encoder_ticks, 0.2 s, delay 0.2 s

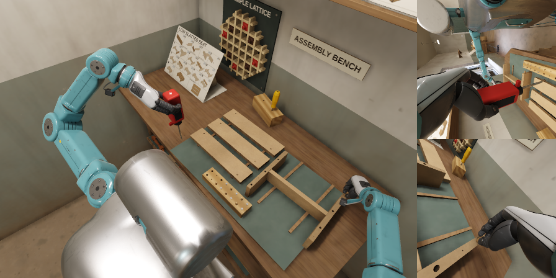R joints 83 36 -76 59 81 -44 -6, 701 -249 121, 14 6 -99, 89 43 15, 0, tips 15 39 124, 24 53 126, 6 52 125. L joints 126 91 -68 118 138 -76 -80, 353 308 452, 76 -20 -62, 26 97 0, 36, tips 16 -21 124, 23 -72 126, 7 -71 125. Torso joints 313. Base. Camera 22 -173 959, 46 45 -77, 70 -72 0
2997,2455,1184,2714,2972,1547,1984,0,15,39,124,24,53,126,6,52,125,3479,3088,1276,3385,3613,1185,1138,36,16,-21,124,23,-72,126,7,-71,125,313,0,0,2048

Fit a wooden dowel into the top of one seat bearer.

2993,2456,1184,2715,2971,1550,1984,0,15,43,123,23,51,125,6,51,125,3480,3087,1277,3385,3612,1184,1139,20,20,-57,111,21,-52,120,6,-53,118,313,0,0,2048
